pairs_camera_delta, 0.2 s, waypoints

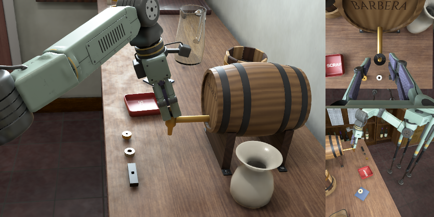R 14 -8 956, 26 80 55, 16 52 -84, 47. Camera 637, 6 -85 -52

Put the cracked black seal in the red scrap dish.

position x=+4 y=+3 z=+2 rotation rx=+0.0 ry=+0.2 rz=-0.3
